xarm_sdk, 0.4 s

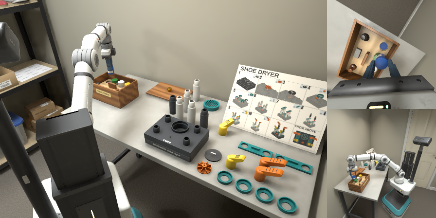R 668 -281 170, 0 0 -100, 90 -43 0, 37. Base. Camera -710 -45 752, 77 -32 -55, -41 -91 -4
arm.set_servo_cartesian([667.5, -280.9, 170.1, 179.7, 0.0, 64.6])
arm.set_gripper_position(285)
base.move(0.0, 0.0, 0.0)

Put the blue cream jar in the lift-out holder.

arm.set_servo_cartesian([694.8, -263.8, 166.9, 179.7, -0.1, 76.1])
arm.set_gripper_position(192)
